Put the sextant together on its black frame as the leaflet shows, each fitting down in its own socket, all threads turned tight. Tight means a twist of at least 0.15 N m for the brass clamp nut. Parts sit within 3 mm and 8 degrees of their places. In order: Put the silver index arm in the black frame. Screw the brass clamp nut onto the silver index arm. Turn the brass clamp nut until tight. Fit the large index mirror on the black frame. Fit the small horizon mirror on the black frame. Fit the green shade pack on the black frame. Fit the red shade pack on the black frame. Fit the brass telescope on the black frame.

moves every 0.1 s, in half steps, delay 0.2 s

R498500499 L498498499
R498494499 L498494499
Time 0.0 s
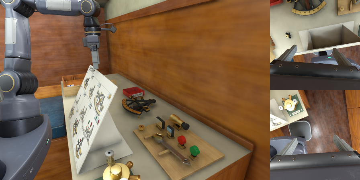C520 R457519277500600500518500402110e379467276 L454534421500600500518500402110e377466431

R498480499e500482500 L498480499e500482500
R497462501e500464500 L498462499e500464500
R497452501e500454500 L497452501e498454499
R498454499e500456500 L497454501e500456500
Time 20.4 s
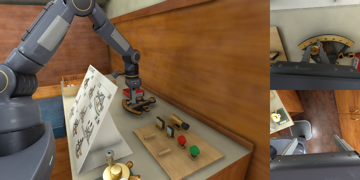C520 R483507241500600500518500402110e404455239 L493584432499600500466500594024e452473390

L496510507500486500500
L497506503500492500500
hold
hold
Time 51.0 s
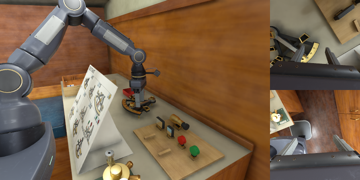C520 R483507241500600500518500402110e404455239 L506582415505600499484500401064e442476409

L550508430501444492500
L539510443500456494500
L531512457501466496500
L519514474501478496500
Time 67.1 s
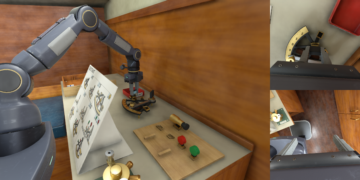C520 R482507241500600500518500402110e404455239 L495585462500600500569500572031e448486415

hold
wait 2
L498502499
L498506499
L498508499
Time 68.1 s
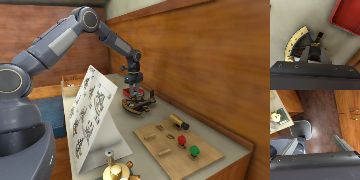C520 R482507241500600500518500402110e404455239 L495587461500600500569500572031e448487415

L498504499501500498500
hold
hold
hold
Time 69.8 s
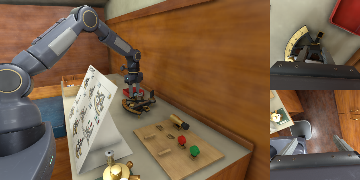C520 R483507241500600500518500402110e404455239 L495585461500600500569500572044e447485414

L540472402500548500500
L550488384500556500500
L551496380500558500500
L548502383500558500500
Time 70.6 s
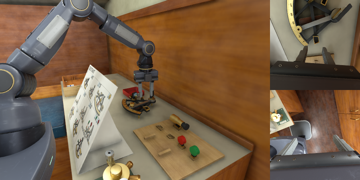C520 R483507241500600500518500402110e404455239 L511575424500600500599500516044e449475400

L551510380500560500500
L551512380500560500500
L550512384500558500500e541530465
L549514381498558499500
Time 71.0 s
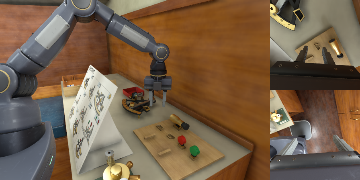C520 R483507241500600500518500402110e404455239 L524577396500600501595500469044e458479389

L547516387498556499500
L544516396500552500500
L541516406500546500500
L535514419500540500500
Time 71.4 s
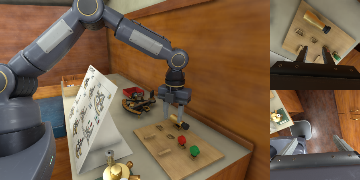C520 R483507241500600500518500402110e404455239 L534580372500600500574500432044e467487380

L529514429498534499500
L522512446499528497500
L517514459501522498500
L511512472500514500500
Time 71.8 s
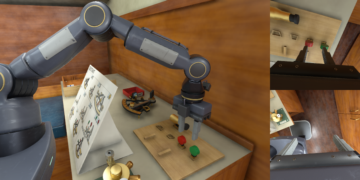C520 R483507241500600500518500402110e404455239 L542584355500600500552500414044e473494372

L506510483500508500500
hold
L498500499
hold
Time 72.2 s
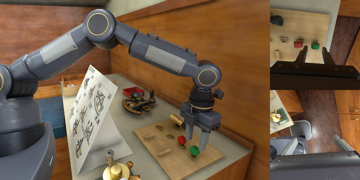C520 R483507240500600500518500402110e404455239 L544586350500600500543501410044e474498369

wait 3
L499498504
L498498506
hold
hold
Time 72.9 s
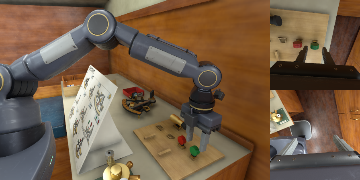C520 R483507240500600500518500402110e404455239 L544587350500600501543500410044e474498369

hold
L498510499
L497522501
L497530501
L497532501
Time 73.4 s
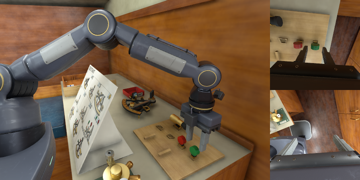C520 R483507241500600500518500402110e404455239 L544588350500600500543500410044e475499369

L497524501
L497516501
hold
hold
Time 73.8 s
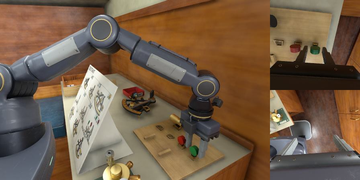C520 R483507241500600500518500402110e404455239 L544594350500600500543500410044e476502369

L497498501
hold
L497498501498500499460
L497498501498500499460
L497498501500500500460
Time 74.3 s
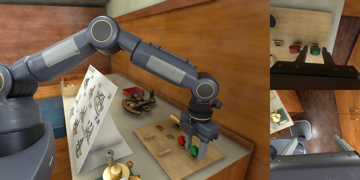C520 R483507241500600500518500402110e404455239 L544595350500600500543500410044e476502369

hold
L498498499500500500460
L497498501500500500471
hold
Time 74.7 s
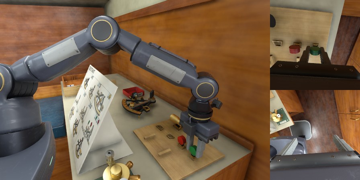C520 R483507241500600500518500402110e404455239 L544595350500600500543500410029e476502369

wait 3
L498482499
L497460501
L497432503
L495410509500498500500
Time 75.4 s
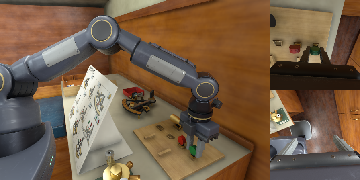C520 R483507241500600500518500402110e404455239 L544594350500600500543500410029e476501369

L486398531500488500500
L473396557500478500500
L460406584500470500500
L454422599499464502500
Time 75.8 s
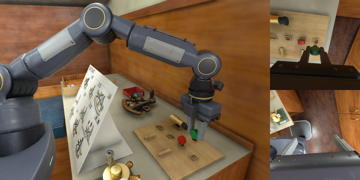C520 R483507240500600500518500402110e404455239 L543574354500600500548500412029e469488373

L451442608499460502500
L449454612500458500500
L446466615500458500500e449466555
L444472621500456500500
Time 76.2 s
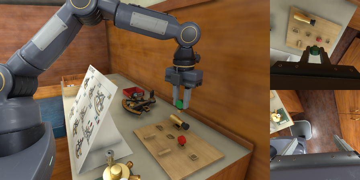C520 R483507241500600500518500402110e404455239 L533559375500600500570500428029e457476384

L445482619499456502500
L448488618500456500500
L446494621502454501500
L444498621502454501500
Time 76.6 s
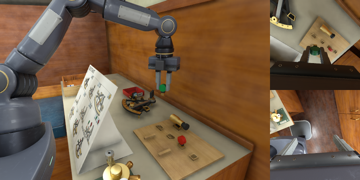C520 R482507241500600500518500402110e404455239 L523554397500600499587500450029e449472392

L444504621500456500500
L446512617500456500500
L446520617502456501500
L448526616502456501500
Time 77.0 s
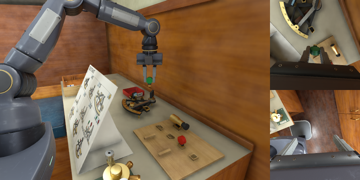C520 R482507241500600500518500402110e404455239 L511554426500600499599500486029e441470401

L448534616500458500500
L447544611500458500500
L453552600500462500500
L459558590502466501500
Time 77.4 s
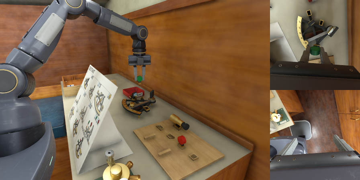C520 R483507241500600500518500402110e404455239 L500561450499600499598501518029e440475410

L467564569502474501500
L475564551500480500500
L483558532500488500500
L489552520501492498500
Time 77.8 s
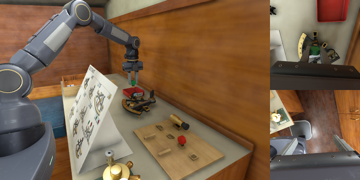C520 R482507241500600500518500402110e404455239 L492574467499600499592501539029e443484418

L493542508
L495530503
L499514497
hold
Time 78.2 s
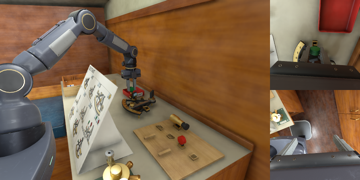C520 R482507241500600500518500402110e404455239 L490584471499600499590501544029e444489420

hold
hold
hold
hold
hold
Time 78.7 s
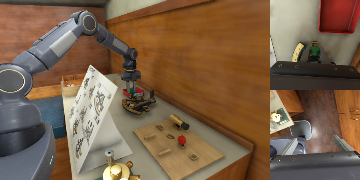C520 R482507241500600500518500402110e404455239 L490586471499600499590501544029e444489421

L501496498
hold
L499498497
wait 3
L497502497499500502500
L497506497
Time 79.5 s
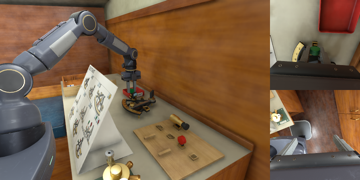C520 R482507241500600500518500402110e404455239 L491585471500600499590501544029e445489420

L498508499
L498508499
L498508499
L499508497
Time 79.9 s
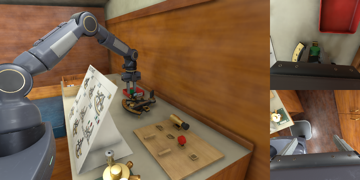C520 R482507241500600500518500402110e404455239 L490587471498600499590502544029e445490421

L499508497
L499504497
L499502497
hold
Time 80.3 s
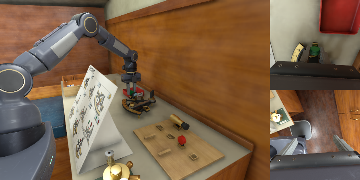C520 R482507241500600500518500402110e404455239 L490589471498600499590502544029e446491421

hold
L499500497500500500515
hold
hold
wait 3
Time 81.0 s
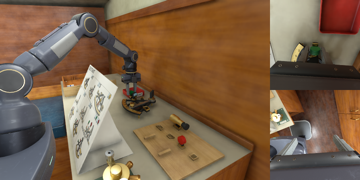C520 R482507241500600500518500402110e404455239 L490589471498600499590502544043e446491421

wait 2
L498482499
L499462496
L506440481500508500500
L518430457500518500500
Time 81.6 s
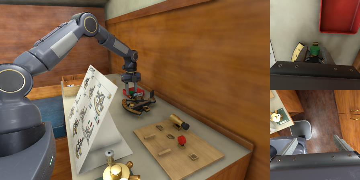C520 R483507241500600500518500402110e404455239 L490586471498600499590502544044e445489420

L533440422500532500500
L546460391500544500500e494456458
L552480376500552500500
L554490377500552500500
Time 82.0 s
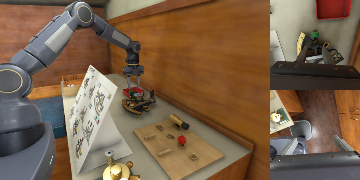C520 R482507241500600500518500402110e404455239 L496575459499600500596501528044e443482415

L553498374500552500500
L553502374501552498500
L552506378498552499500
L553510374498552499500
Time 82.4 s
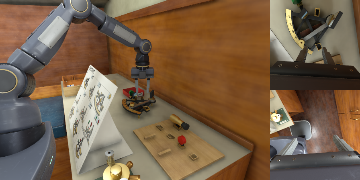C520 R483507241500600500518500402110e404455239 L509574430499600501599501486044e446476404

L556514373500552500500
L552514378500550500500
L552516378498552499500
L552518378499552497500
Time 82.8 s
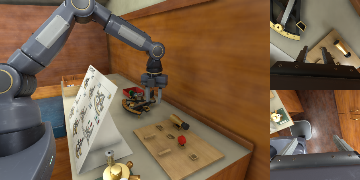C520 R483507241500600500518500402110e404455239 L519576407499600501589501454044e452477398

L549520388499546497500
L544520396498544499500
L538520409500540500500
L533518422500532500500
